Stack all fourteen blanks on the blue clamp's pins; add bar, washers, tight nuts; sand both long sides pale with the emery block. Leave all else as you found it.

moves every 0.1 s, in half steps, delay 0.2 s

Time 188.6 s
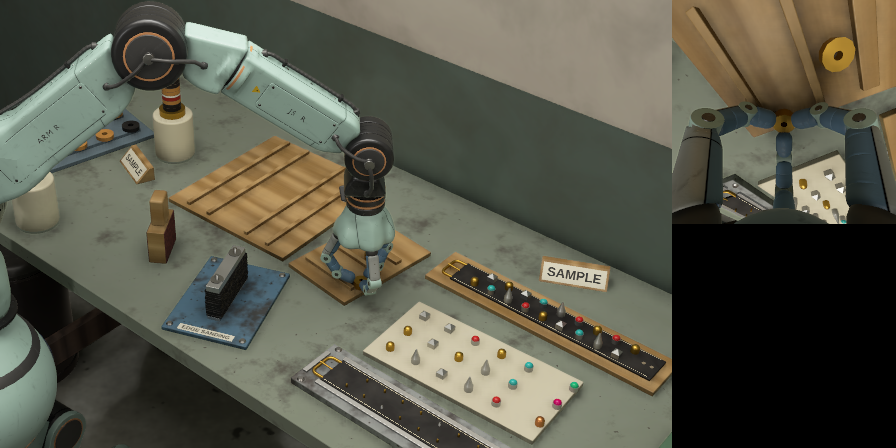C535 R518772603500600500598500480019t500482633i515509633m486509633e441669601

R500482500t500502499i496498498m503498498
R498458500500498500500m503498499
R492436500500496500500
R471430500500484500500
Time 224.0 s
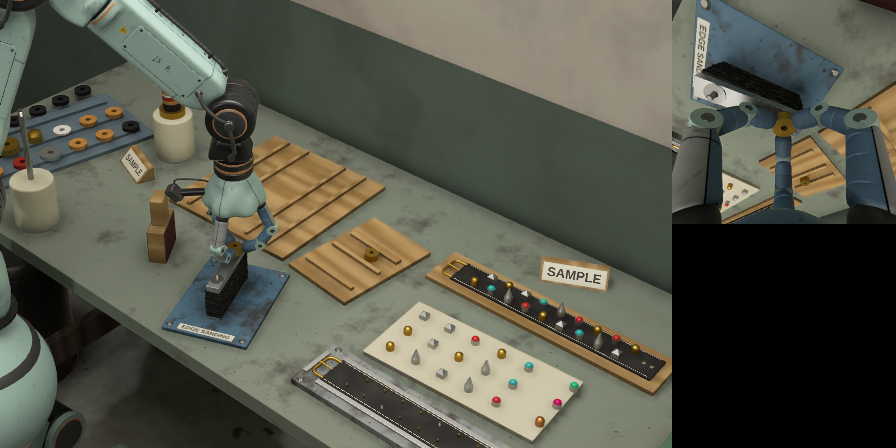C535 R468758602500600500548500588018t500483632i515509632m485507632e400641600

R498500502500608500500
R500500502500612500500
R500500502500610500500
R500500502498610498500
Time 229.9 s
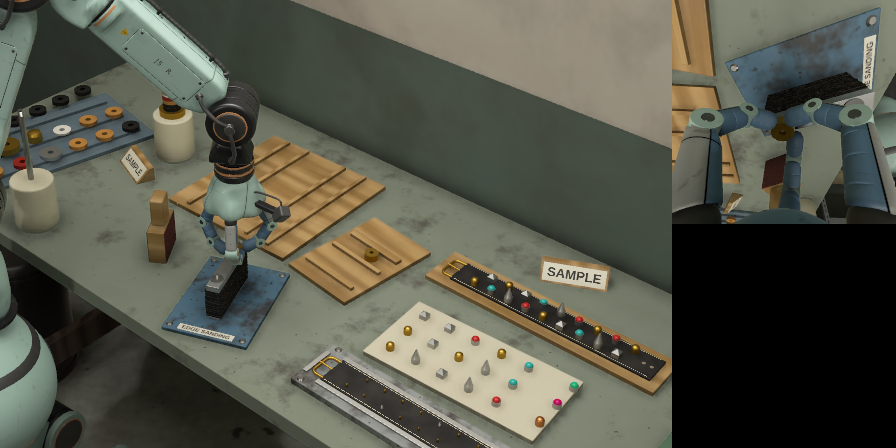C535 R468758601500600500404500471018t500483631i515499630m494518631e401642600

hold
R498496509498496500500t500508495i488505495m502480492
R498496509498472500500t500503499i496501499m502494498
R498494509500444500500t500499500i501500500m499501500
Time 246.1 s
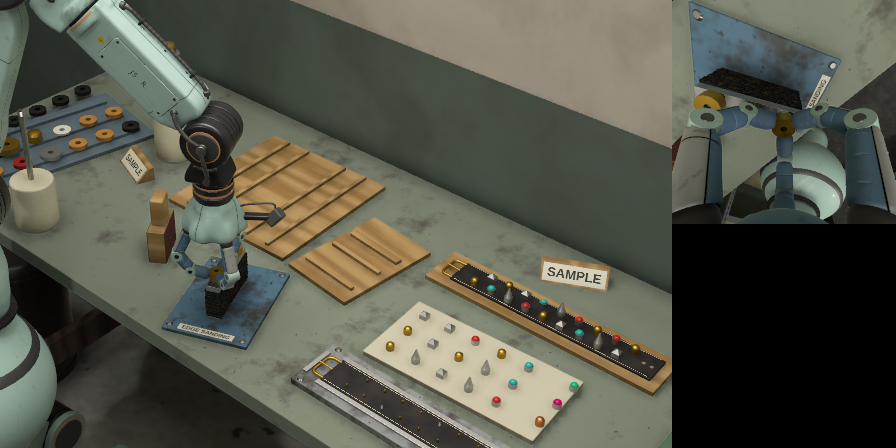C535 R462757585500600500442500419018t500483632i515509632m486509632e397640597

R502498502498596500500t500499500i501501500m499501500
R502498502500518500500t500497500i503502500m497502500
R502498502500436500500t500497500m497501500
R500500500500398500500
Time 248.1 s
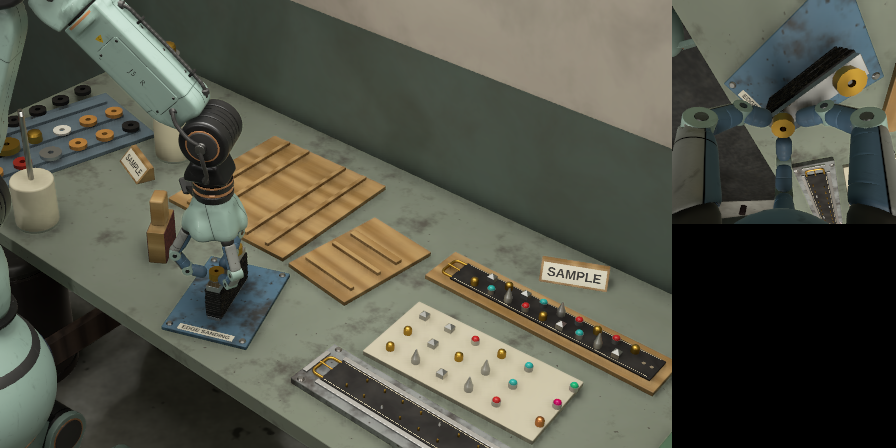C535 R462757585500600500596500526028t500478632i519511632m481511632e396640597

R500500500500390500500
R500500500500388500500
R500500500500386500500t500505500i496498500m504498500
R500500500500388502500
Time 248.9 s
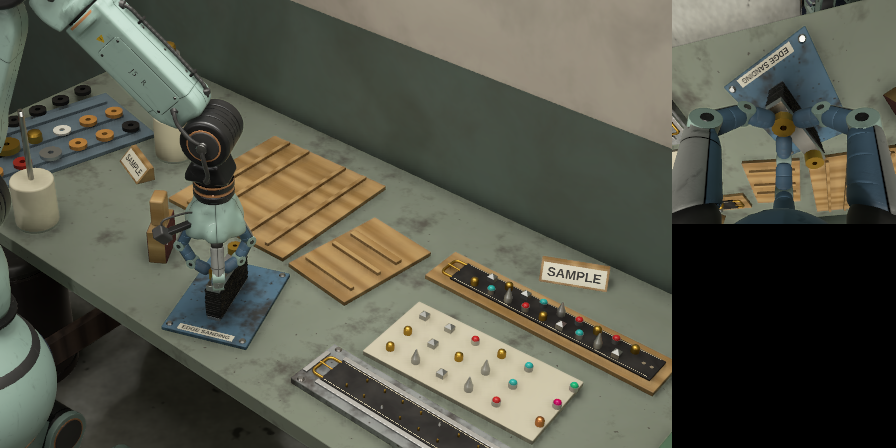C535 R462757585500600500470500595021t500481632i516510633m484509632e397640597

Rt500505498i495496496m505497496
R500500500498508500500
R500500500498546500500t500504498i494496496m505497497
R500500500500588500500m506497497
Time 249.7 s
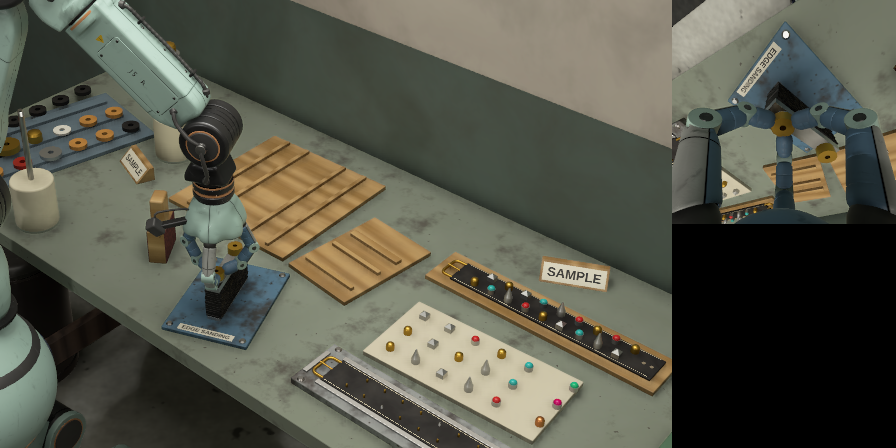C535 R463757585500600500520500598018t500482632i514509632m486508631e397640597

R498500500500612500500
R498500500500612500500i491495494
R498500500500614500500
R498500500500612500500
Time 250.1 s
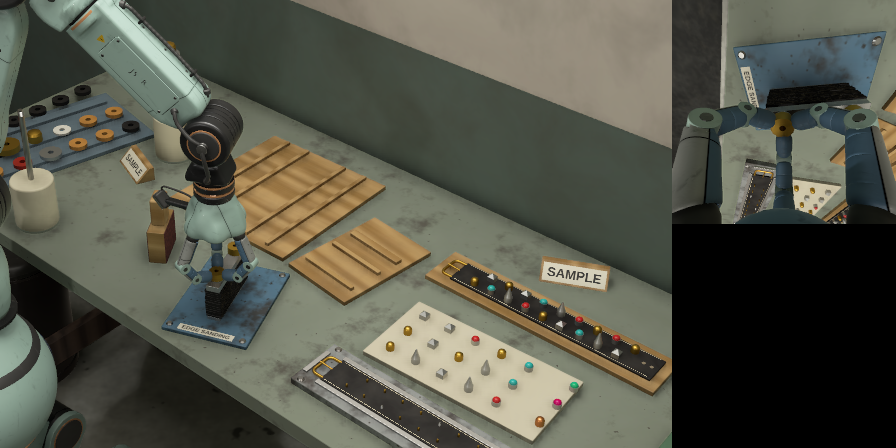C535 R463757585500600500586500552018t500482632i514509632m486508632e397640597

R498500502500612500500
R498500502498610500500
R498500502498612500500
R498500502500614500500
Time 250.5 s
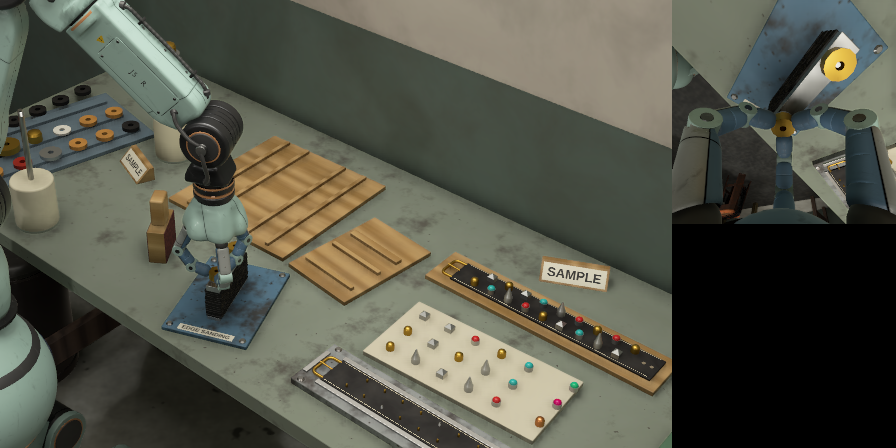C535 R463757585500600500592500461018t500482632i514509632m485509632e397640597

R498500502500614500500
R498500502500610500500
R500500502498612500500
R500500502498612500500
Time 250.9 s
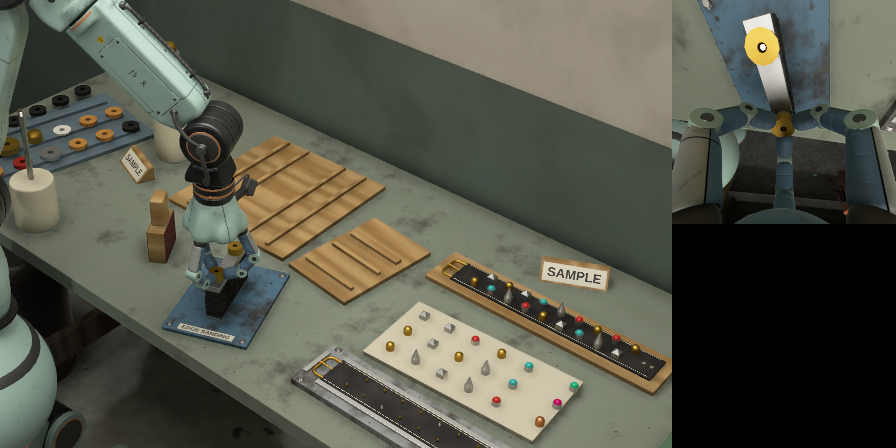C535 R463757585500600500542500409018t500483631i514510632m486509632e397640597

R500500502500612500500
R500500502500614500500
R501500504498612500500
R501500504498610500500t500504497i493496495m507495495
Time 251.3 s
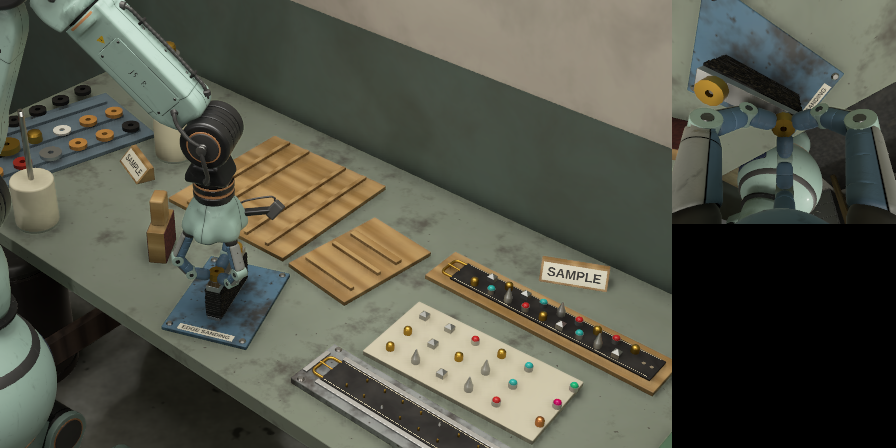C535 R462757585500600500460500408018t500483631i514510632m486509632e397640597

R500500502500612498500t500501500i497498499m502498499
R500500502500596498500t500499500i500501500m499500500
R500500502500520500500t500497500i502502500m497501500
R502500502500434502500t500497500i502502500m496501500
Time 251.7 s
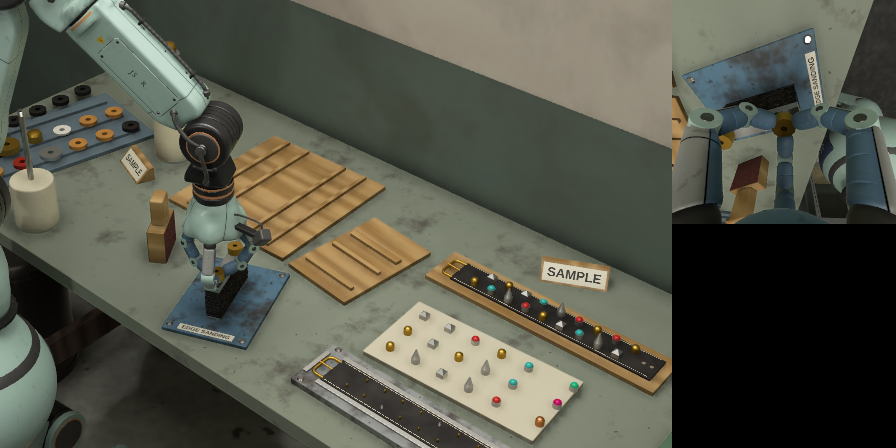C535 R462757585500600500403501477019t500482632i515510632m486510632e396640597

R502500500500398500500m497501500
R500500500500390500500t500499500
R498500500500388500500i501500499
R500500500502388500500i502499500
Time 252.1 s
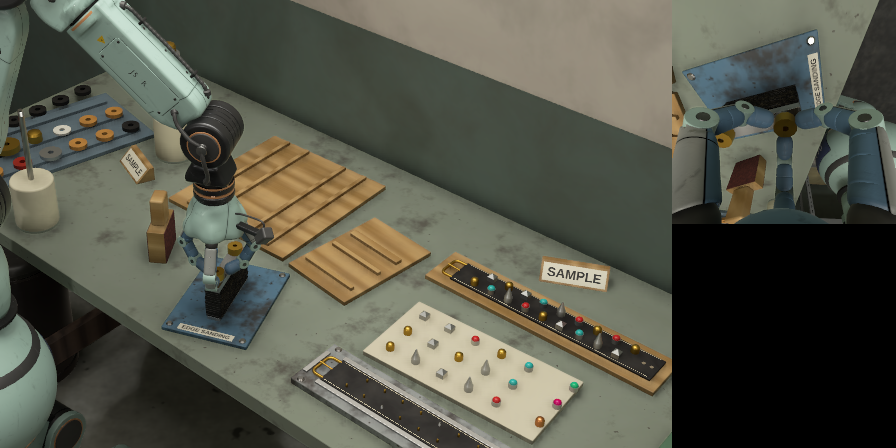C535 R463757585500600500416500445025t500479632i517512632m483511632e397640597

R500500500502388500500
R500500500502390500500t500499501m499500501
R500500500500388500500
R500500500500388500500
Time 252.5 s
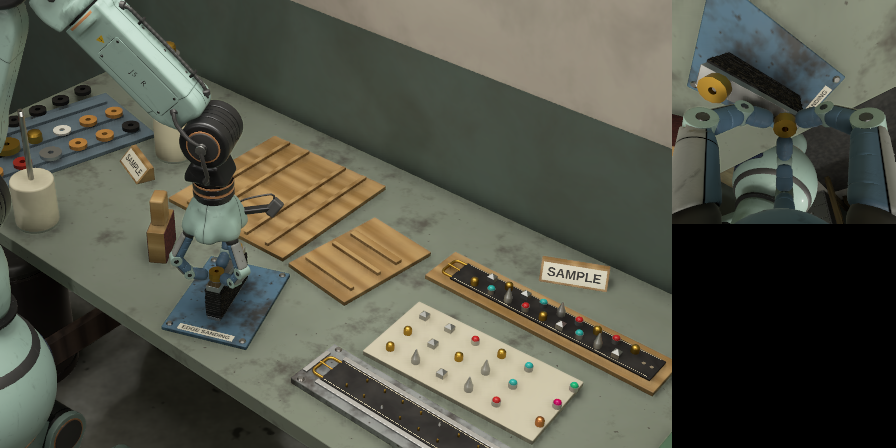C535 R462757585500600500485500401026t500479632i518511632m482511632e397640597

R500500500502390500500
R500500500502390500500
R500500500500390500500
R500500500500386500500
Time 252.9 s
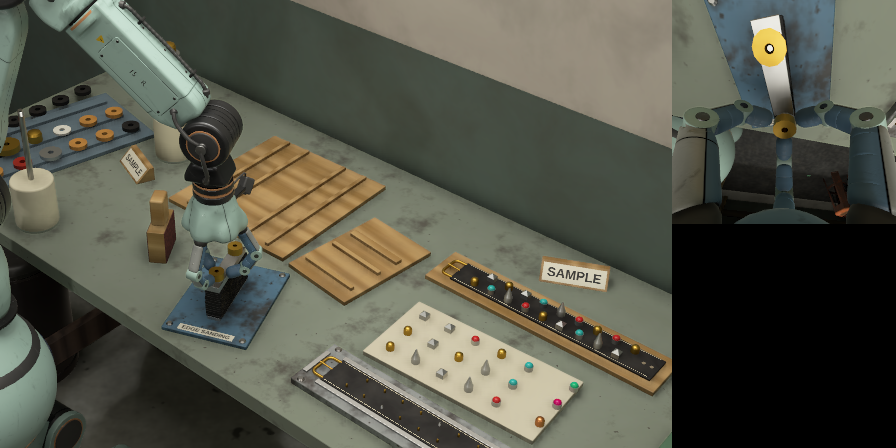C535 R462757585500600500564500423027t500478632i518511632m482511633e397640597

R500500500500386500500
R500500500500388500500
R500500500500390502500
R500500500500390502500
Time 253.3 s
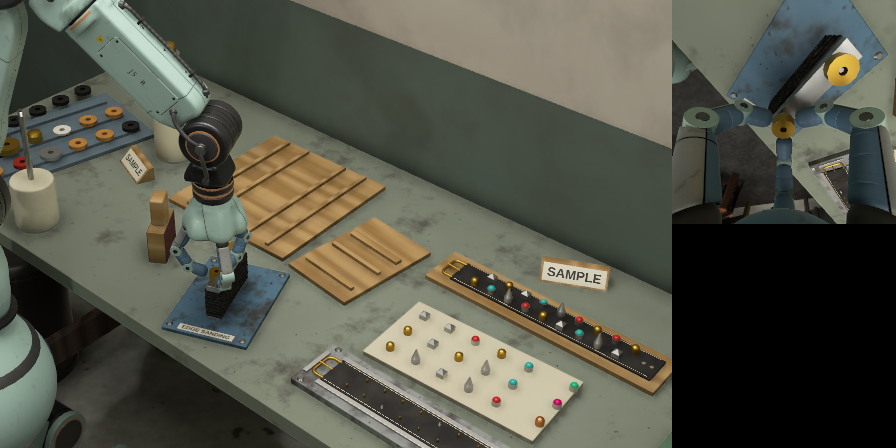C535 R462757585500600500600500495027t500478632i518511632m481511633e396640597

R500502500502390500500
R500500500502388500500
R500500500500388500500
R500500500500390500500t500505500i496498500m504497500
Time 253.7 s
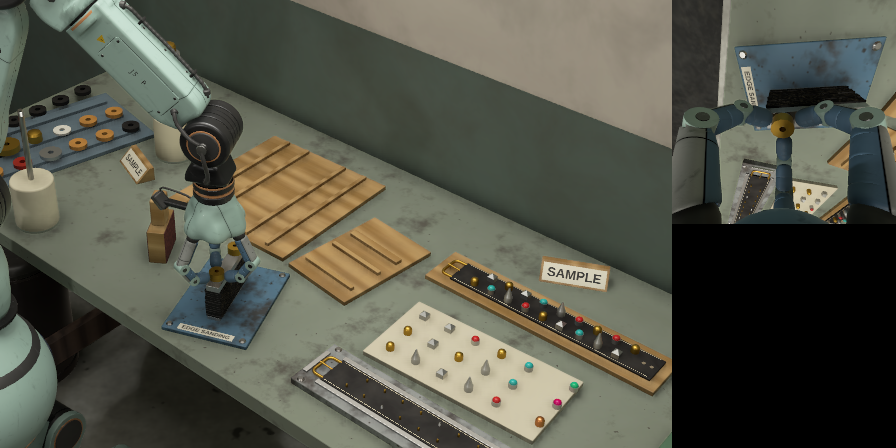C535 R462757585500600500571500570027t500478632i518511632m481511633e397640597

R500500500502386500500
R500500500502396500500t500505500i496498500m504497500
R500500500500434500500t500498500i496497500m502499500
Rt500502498i497497498m504498498
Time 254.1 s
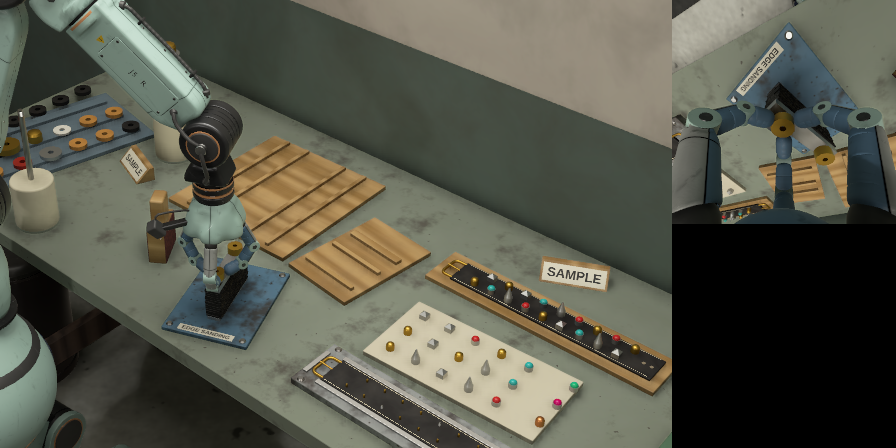C535 R462757585500600500484500599021t500481633i516509632m484509633e397640597

R500500500500496500500t500506496i493495495m508496495
Ri494495495
R502500500m506497495
R502500500500508500500
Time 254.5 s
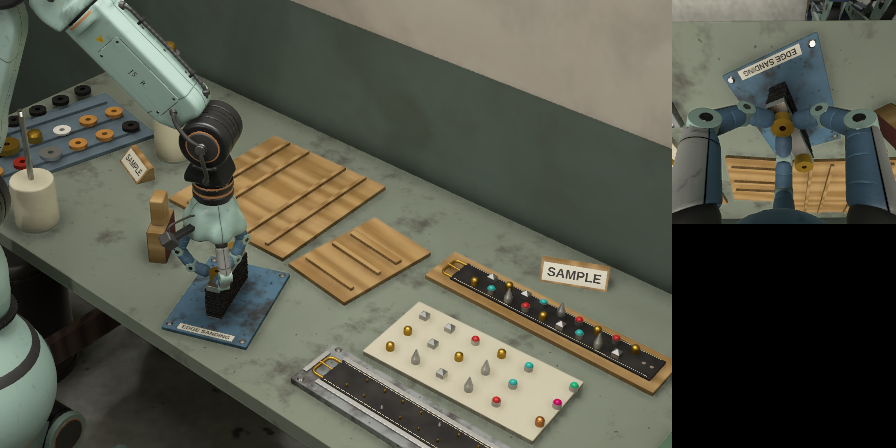C535 R462757585500600500466500594019t500481632i514509632m486508633e397640597

R500500500500546500500i494495495
R500498500498588500500m506496496
R500498500498608500500t500506496i492495494m507494495
R500500500500614500500t500507496i491494494m508494494
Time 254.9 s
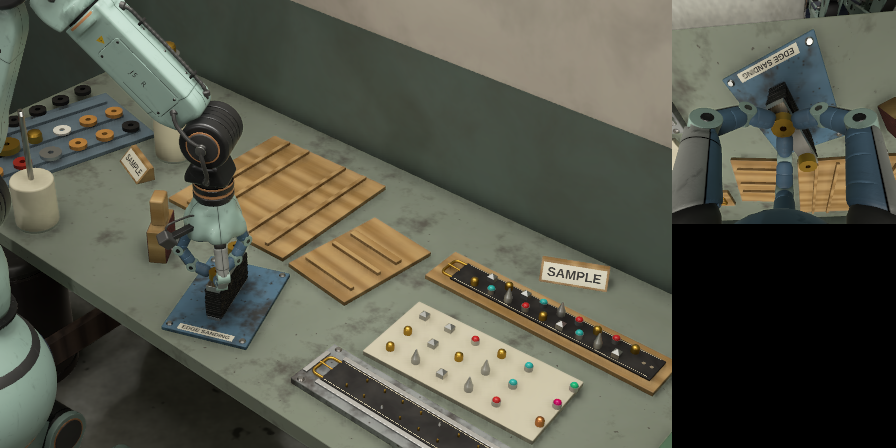C535 R462757585500600500480500598018t500482632i515508632m486509632e397640597

R500498500500612500500m508493494
R500498500498610500500
R500498500498610500500
R500498500500612500500
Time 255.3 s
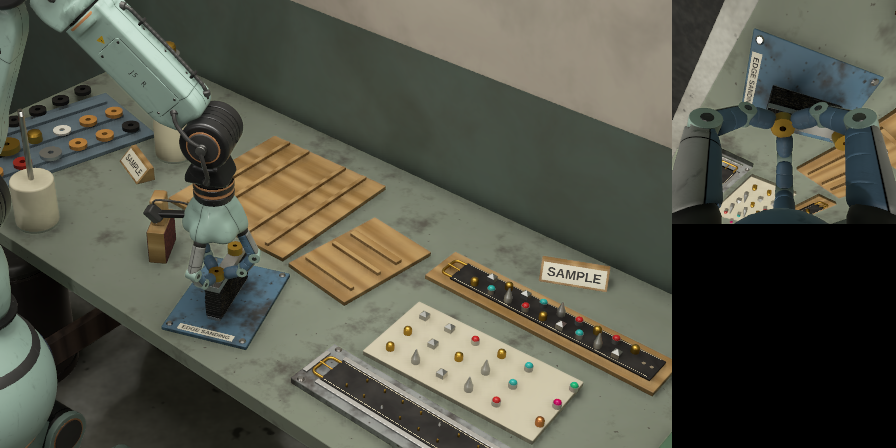C535 R463757585500600500558500581018t500482632i514508632m486509632e397640597

R498498500500614500500
R498498500498610500500
R498498500498610500500
R498498502500612500500
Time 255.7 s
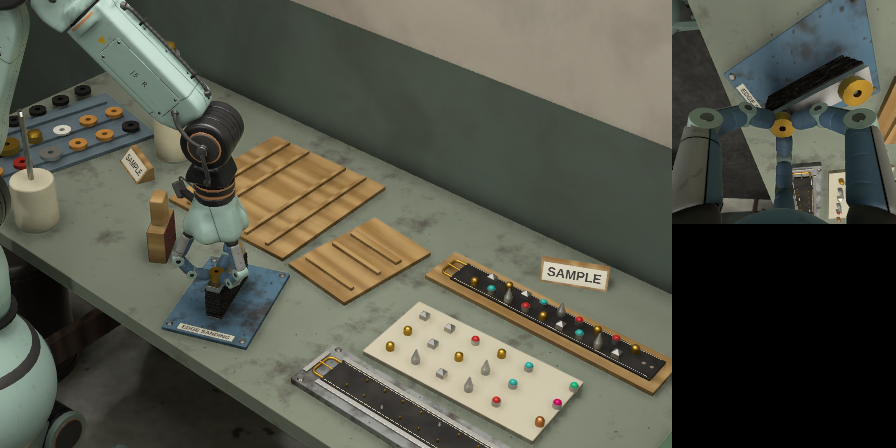C535 R463757585500600500599500511018t500482632i514508632m486508632e397640597

R498498502500612500500
R500498502498614500500
R500498502498612500500
R500498502500610500500
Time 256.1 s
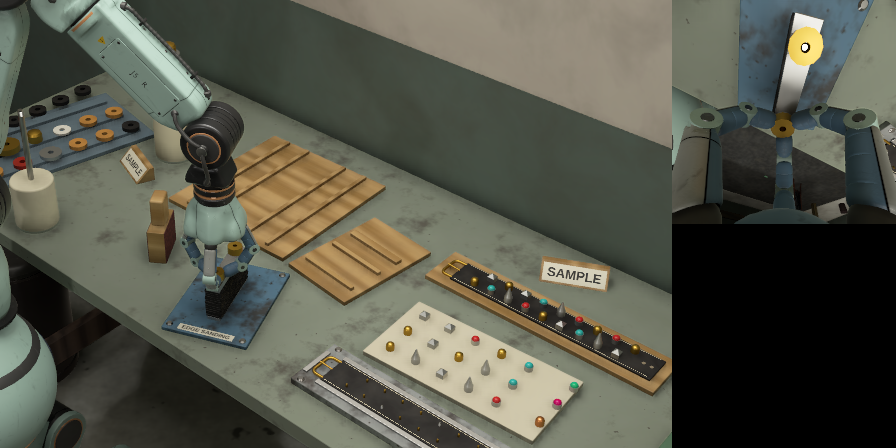C535 R463757585500600500567500426018t500482632i514509632m486509632e397640597

R501498504500612500500
R501498504498614500500
R501498504498612500500
R503498504498610498500i492493493m508492493
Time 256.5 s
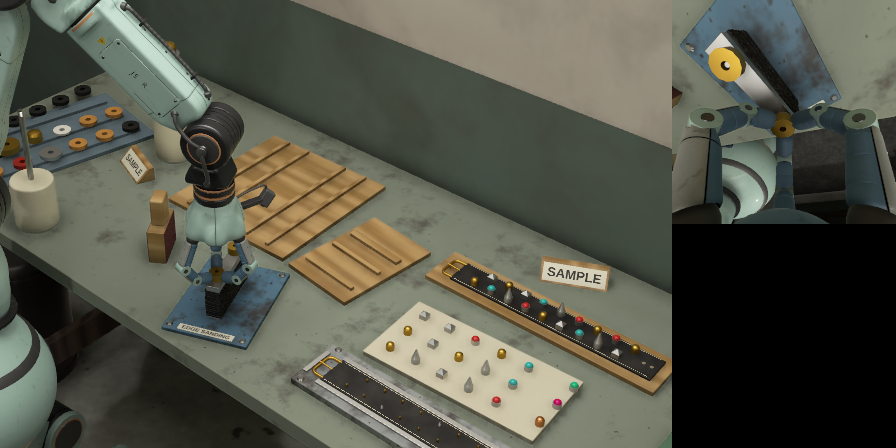C535 R462757585499600501501501400018t500483632i514509632m486509632e397640597

R503498504498612498500
R503498504498612500500t500505497i493494495m506493495
R502498502500612500500t500502499i497498498m502498498
R504498501500598500500t500499500i500501500m499501500
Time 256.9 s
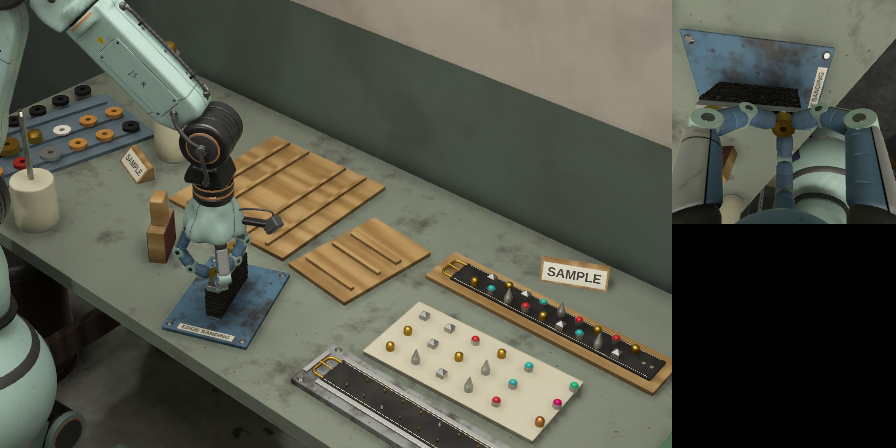C535 R462757585500600500420500440018t500483632i514509632m486509632e397640597

R504498501500520500500t500497500i503502500m497502500
R502500502500436500500t500496500i503502500m496501500
R500500502500396500500
R500500500500388500500
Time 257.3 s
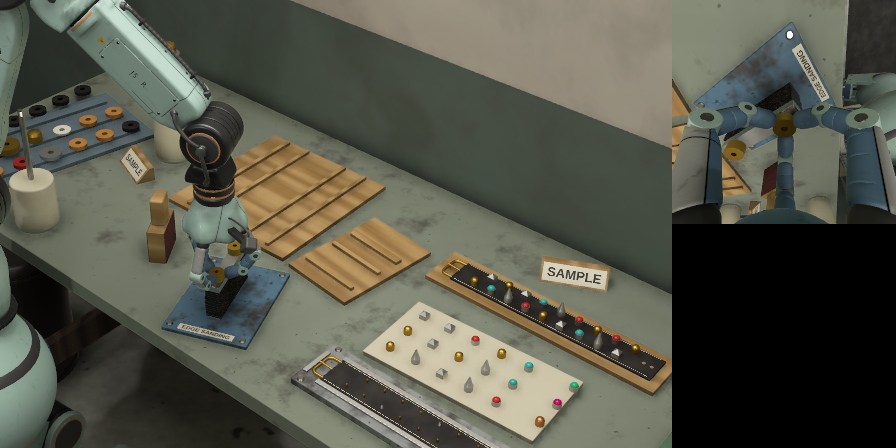C535 R463757585500600501402500481022t500482632i516511633m484511633e397640597

R500500500502386500500i501500500
R500500500502388500500
R500500500502390500500
R500500500502388500500i501500500
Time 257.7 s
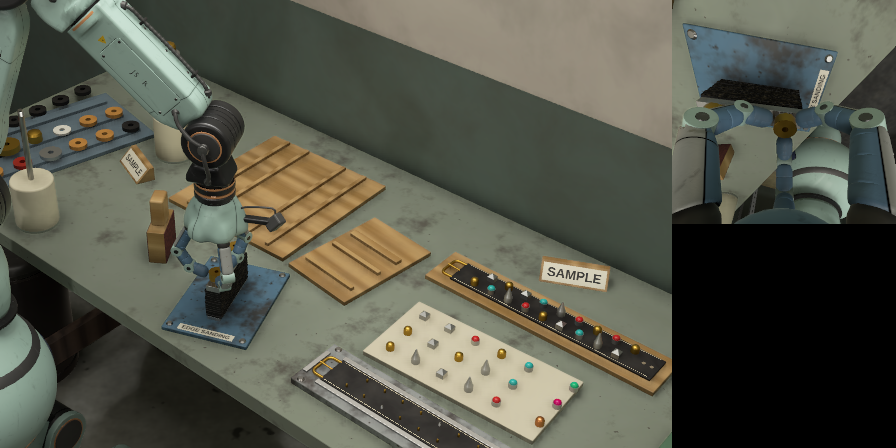C535 R463757585500600500455500411027t500478632i518511633m482511633e397640597

R500500500500388500500m499500500
R500500500500390500500
R500500500502390500500
R500500500502388500500
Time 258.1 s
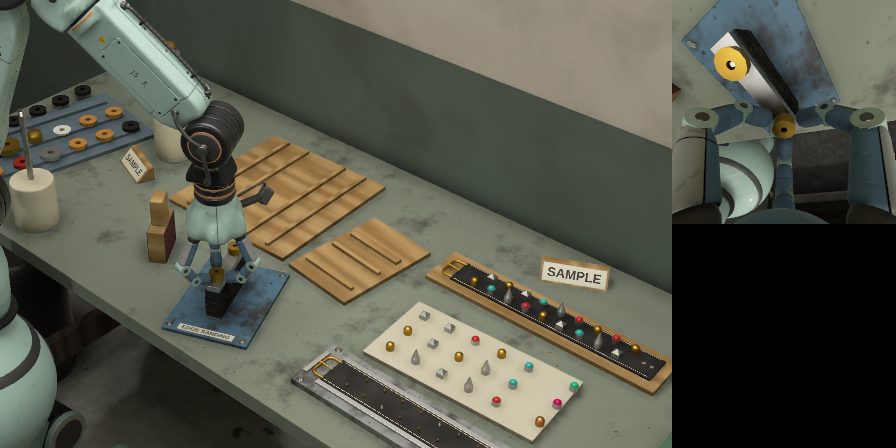C535 R463757585500600500527500404028t500478632i519511633m481511633e397640597

R500500500502386500500
R500500500500388500500
R500500498500388500500
R500500500500390500500
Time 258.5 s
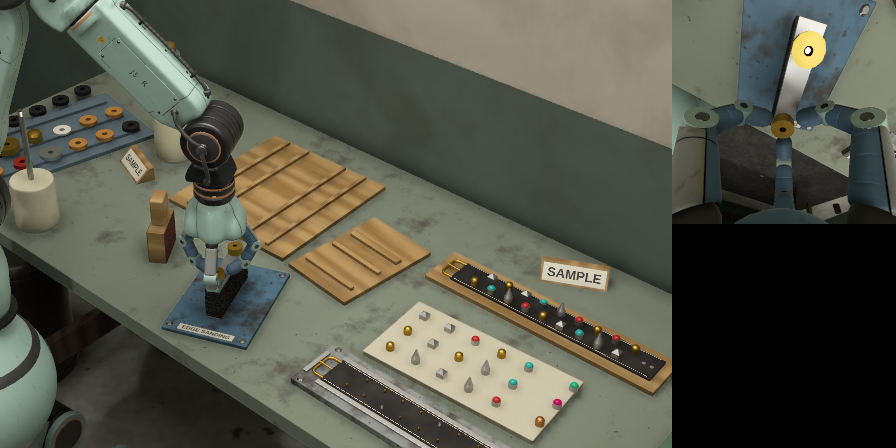C535 R463757585500600500589500455028t500478632i519511633m481511633e397640597

R500500500500388500500
R500500500500388500500
R500500500502390502500
R500500500502388502500
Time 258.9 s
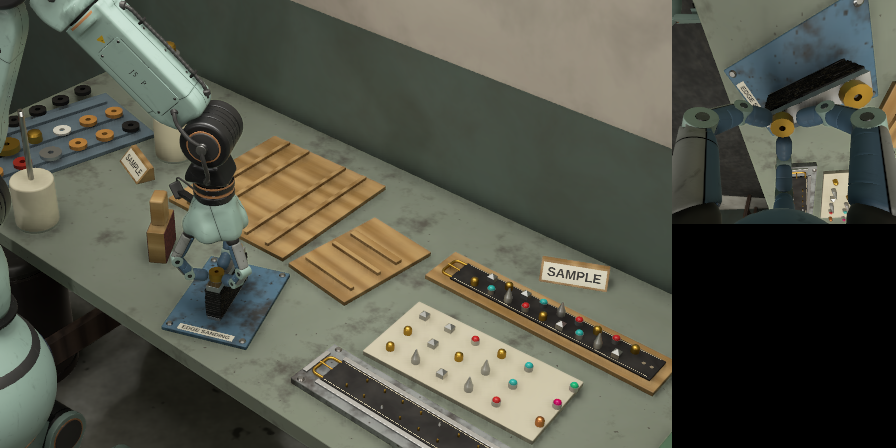C535 R463757585500600499593500536028t500478632i519511633m481511633e397640597

R500500500500390500500
R500500500500388500500t500505500i496497500m505497500
R500500500500386500500
R500500500502396500500i496497500
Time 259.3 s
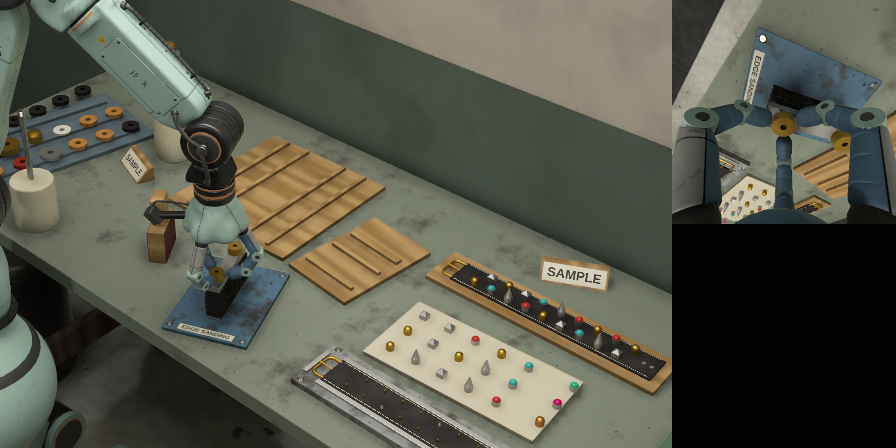C535 R463757585500600500536500593028t500478632i519511633m481511633e397640597

R500500500502434500500t500498500i498499500m504498500
Rt500502498i496497497m504498497
R500500500500496500500t500505496i492494494m507496494
Rt500508496i489493492m510494492
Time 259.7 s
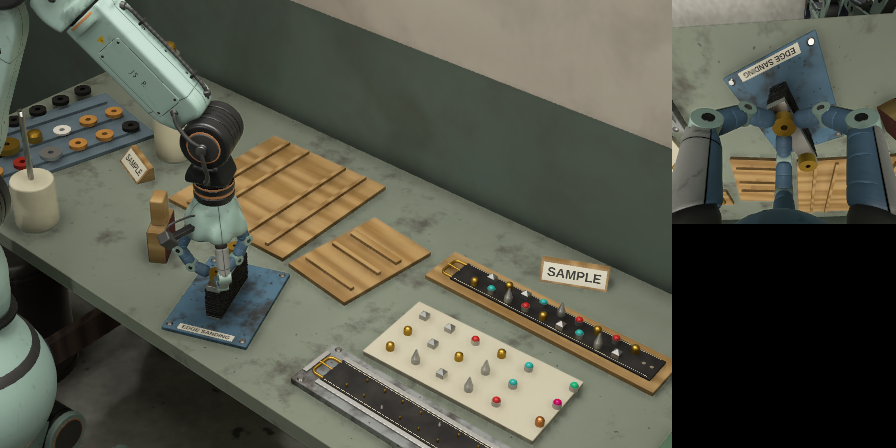C535 R463757585500600500468500595021t500481633i516510633m485509633e397640597

Rt500504498i493495495m506497496
R502498500500508500500t500504498
R502498500498546500500
R502498500498588500500
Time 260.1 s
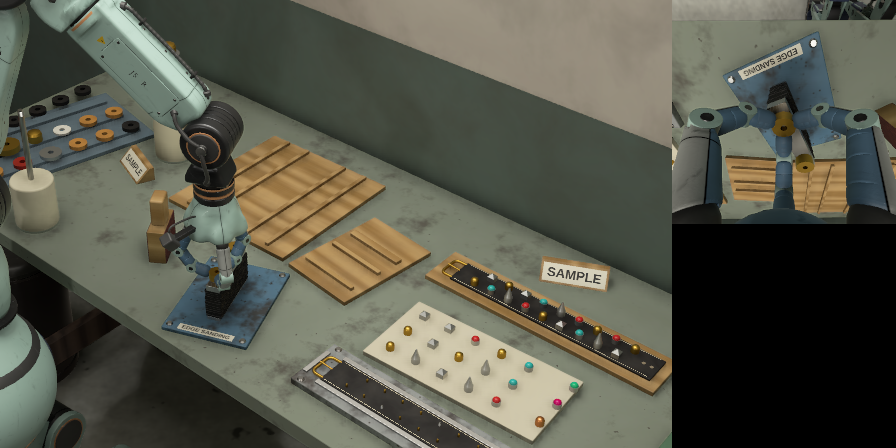C535 R463757585500600500466500594018t500482632i515510632m486508632e397640597

R500498500500608498500t500505497i492495494m506495495
R500498500500614498500t500506497i490495494m507495495
R500498500500612500500t500507496i489495493m508494494
R500498500500612502500
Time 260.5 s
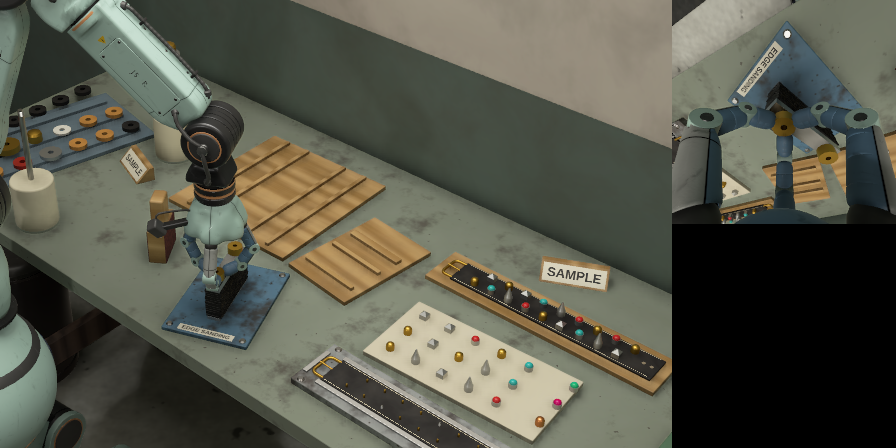C535 R463757585500600500520500598018t500482632i515509632m487508632e397640597

R500498500498610500500i490495493
R500498500498614500500
R500498502500612500500
R500498502500612500500
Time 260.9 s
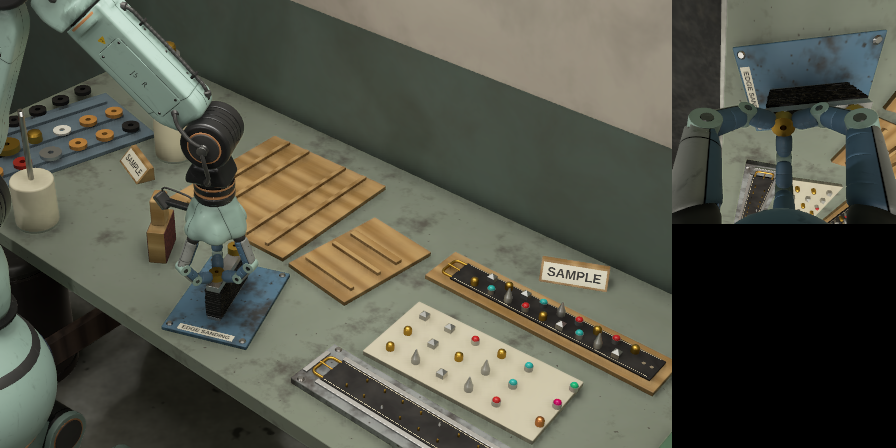C535 R463757585500600500586500551018t500482632i515509632m486508632e397640597

R500498502498612500500
R500498502498612500500
R500498502500610500500
R501498504500612500500
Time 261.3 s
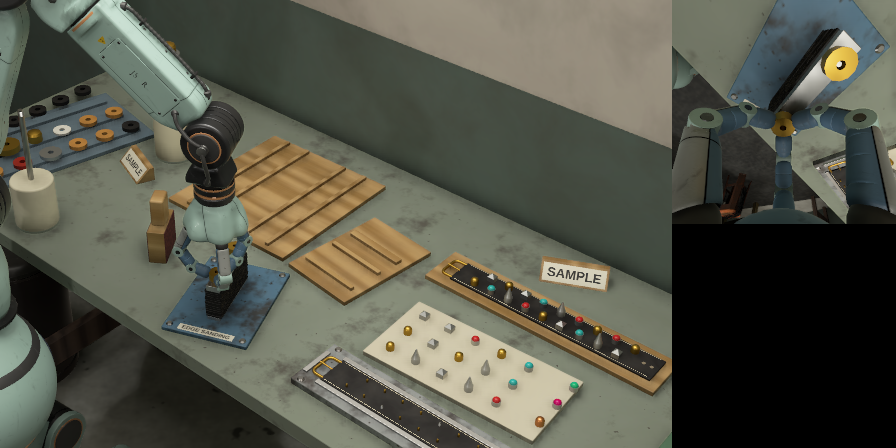C535 R463757585500600500595500469018t500482632i514509632m486508632e397640597

R501498504498612500500
R503498504498612500500
R502498502500610498500
R502498502500612498500
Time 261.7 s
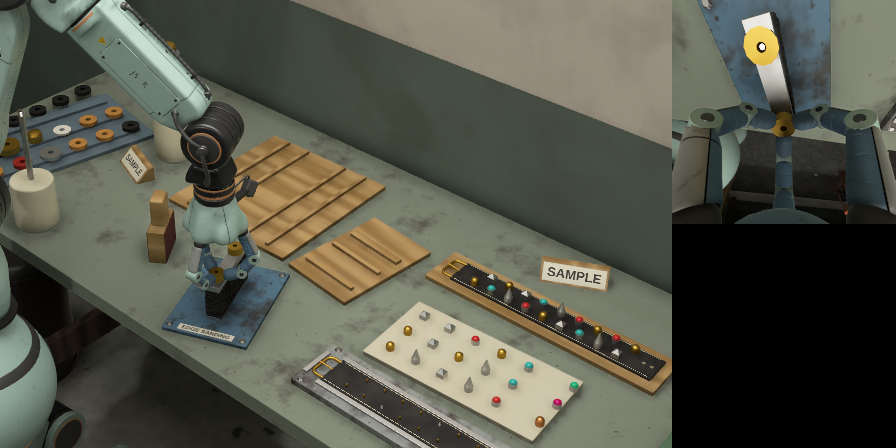C535 R462757585499600500541500409018t500483632i514510632m486508632e397640597

R502498502498612500500
R502498502498612500500
R502498502498610500500
R502498502500612500500t500504497i493495495m508495495
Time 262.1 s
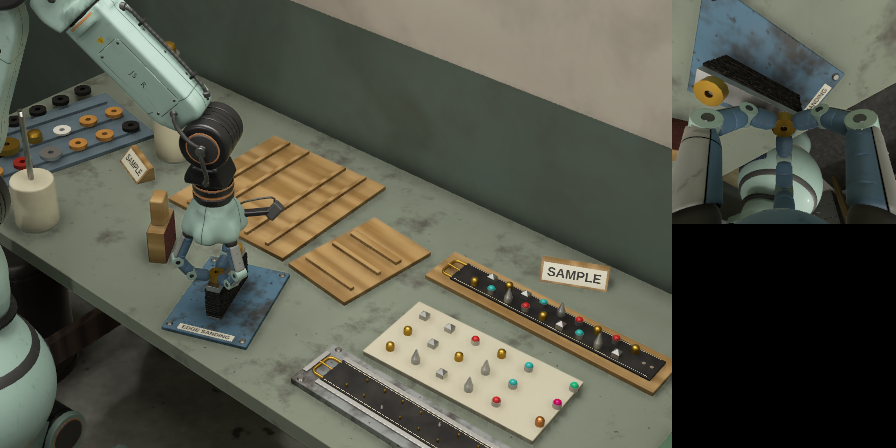C535 R462757585500600500460500408018t500483632i514510632m486509632e397640597

R502498502500612500500t500502499i497498499m503498499
R502498502498596500500t500499500i501501500m499500500
R502498502498518500500t500497500i503502500m497501500
R502500502500434500500t500496500m496501499
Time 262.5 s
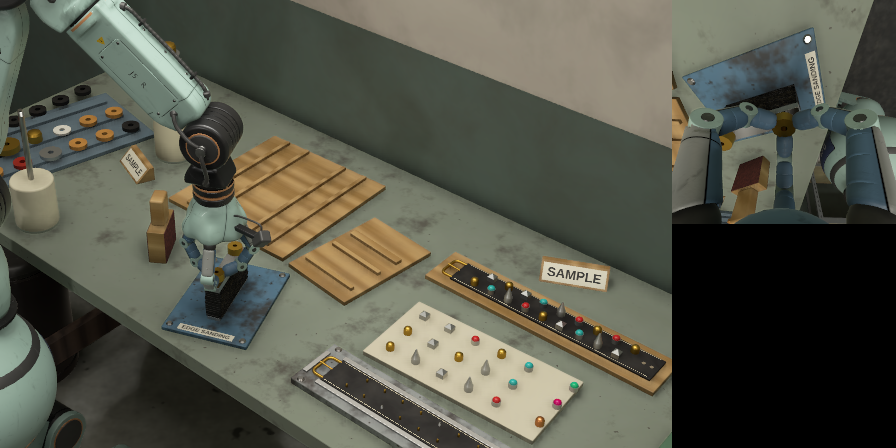C535 R462757585500600501405500469018t500483632i514510632m486509633e397640597

R502500500502396500500
R500500500502390500500
R500500500500388500500i501500500m499501500
R500500500500388500500
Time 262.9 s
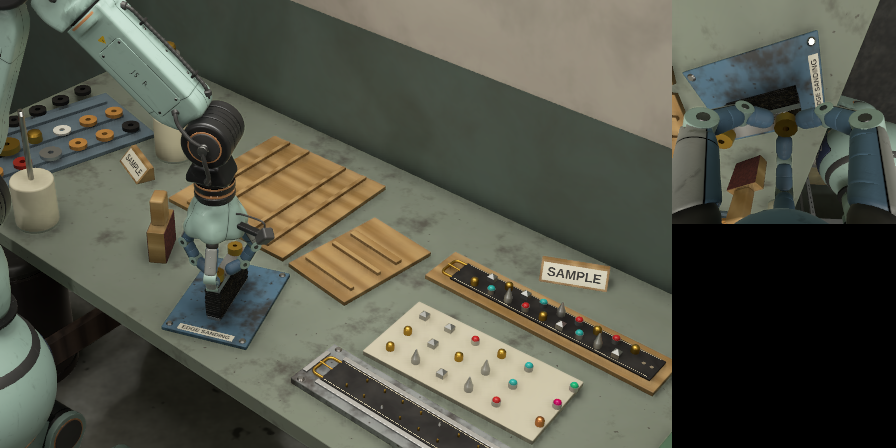C535 R463757585500600500416500446026t500479632i517512633m482510632e397640597

R500500500502386500500i501499500
R500500500502388500500t500499501i501499500
R500500498502390500500
R500500500500388500500
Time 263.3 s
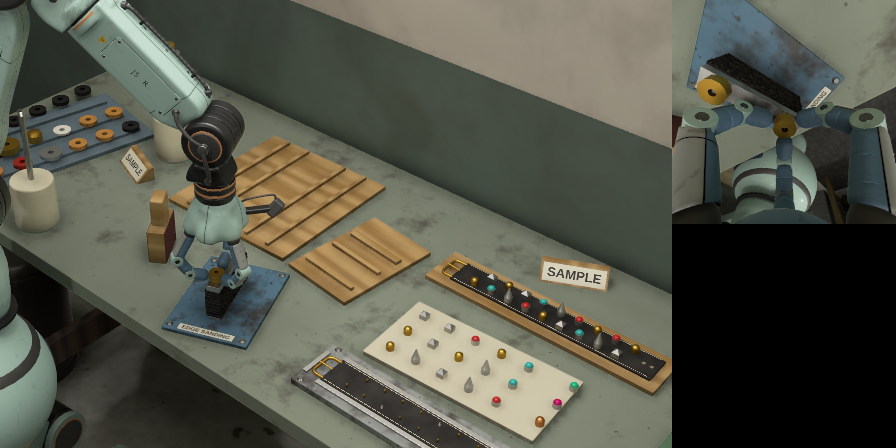C535 R463757585500600500485500401027t500479632i518512633m481511632e397640597

R500500500500388500500
R500500500502390500500
R500500500502390500500
R500500500500388500500
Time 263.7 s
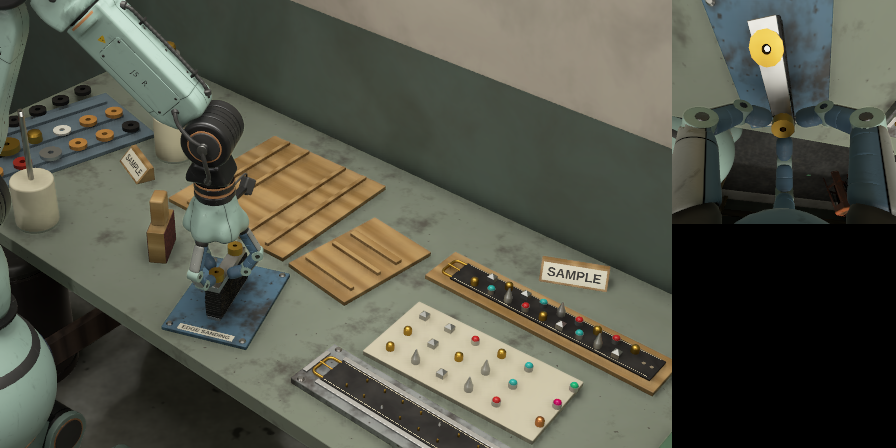C535 R463757585500600500564500423028t500478633i518511633m481511632e397640597

R500500500500390500500
R500500500500388502500
R500500500500388502500
R500500500502388500500
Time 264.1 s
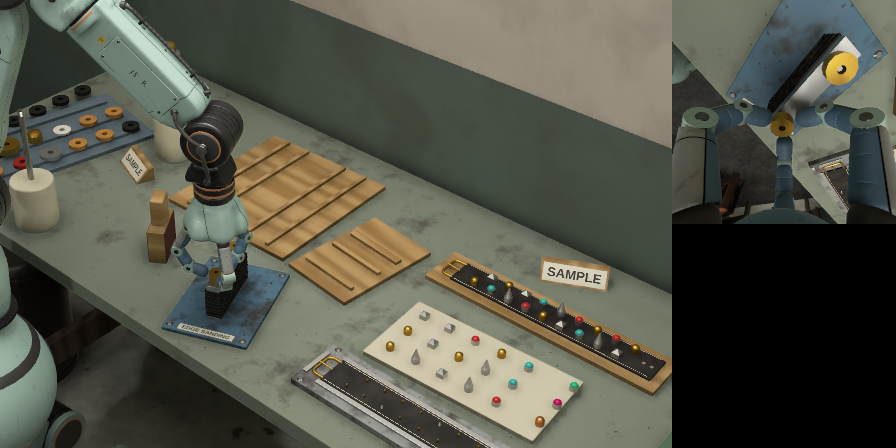C535 R463757585500600500600500495028t500478633i519511633m481511632e397640597

R500500500502390500500
R500500500500390500500
R500500500500388500500
R500500500502388500500t500505500i496497500m504497500
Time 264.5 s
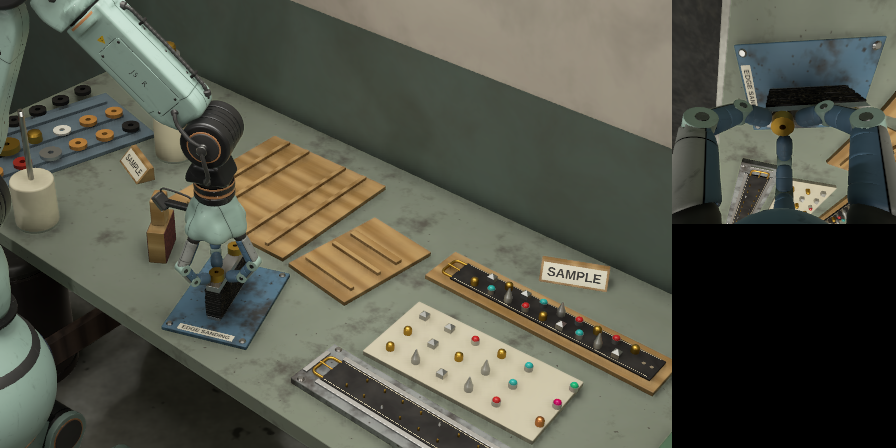C535 R463757585500600500570500571028t500478633i519511633m481511632e397640597

R500500500502388500500
R500500500500396500500t500505500i496497500
R500500500500434500500t500499500i500500499m504498501
R500500500500478500500t500501499i497497498m502499499
